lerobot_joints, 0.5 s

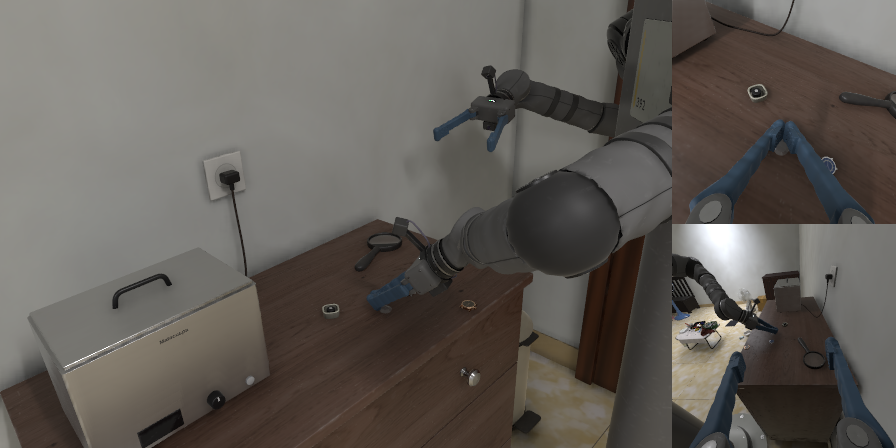R joints -32 39 39 131 -90 75 -79, 372 -306 228, 56 78 -28, 82 -57 6, 124. L joints 75 33 -116 112 25 -66 -65, 561 54 19, 71 -28 -65, -37 -93 0, 0. Camera 484 880 553, 16 -90 -41, -99 -14 -8
{"right_j1.pos": -32.1, "right_j2.pos": 39.1, "right_j3.pos": 39.1, "right_j4.pos": 130.7, "right_j5.pos": -89.8, "right_j6.pos": 74.8, "right_j7.pos": -78.9, "right_grip.pos": 100, "left_j1.pos": 75.0, "left_j2.pos": 32.7, "left_j3.pos": -116.4, "left_j4.pos": 111.8, "left_j5.pos": 24.6, "left_j6.pos": -66.4, "left_j7.pos": -65.1, "left_grip.pos": 0}

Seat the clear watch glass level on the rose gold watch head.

{"right_j1.pos": -32.1, "right_j2.pos": 39.1, "right_j3.pos": 39.1, "right_j4.pos": 130.7, "right_j5.pos": -89.9, "right_j6.pos": 74.8, "right_j7.pos": -78.9, "right_grip.pos": 100, "left_j1.pos": 69.6, "left_j2.pos": 39.0, "left_j3.pos": -117.2, "left_j4.pos": 121.7, "left_j5.pos": 16.5, "left_j6.pos": -74.4, "left_j7.pos": -60.3, "left_grip.pos": 0}
